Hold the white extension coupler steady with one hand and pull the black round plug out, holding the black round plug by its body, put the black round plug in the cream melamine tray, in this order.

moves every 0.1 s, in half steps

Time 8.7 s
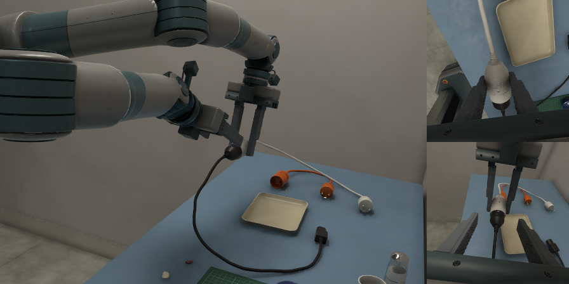C518 R512582505546550573585500447076e447534379 L524597524486597478585500447041e483513471

R508522517500500500476
R516540532
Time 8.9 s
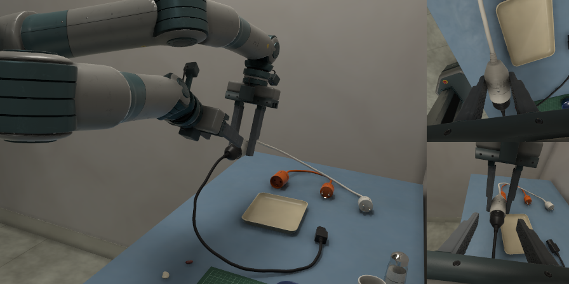C518 R513583506546550573585500447059e447535380 L524597524486597478585500447041e483513471

R524552542
R526554543e500530566
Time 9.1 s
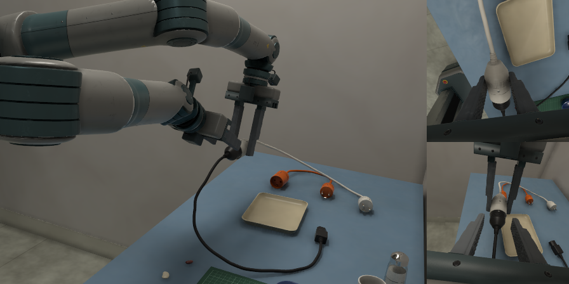C518 R515587509546550573585500447052e447537384 L524597524486597478585500447041e483513471

R522548539e498526561
R517536530e497522549
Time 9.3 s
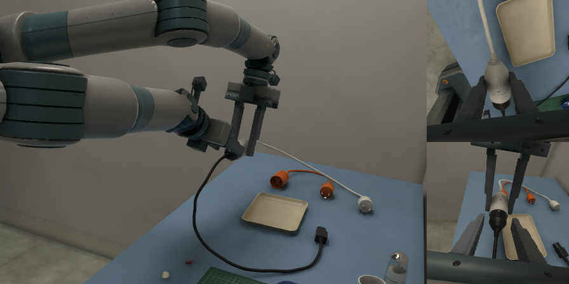C518 R517591513546550573585500447052e447539389 L524597524486597478585500447041e483513471

R511528523501500498500e496520538
Re497514525
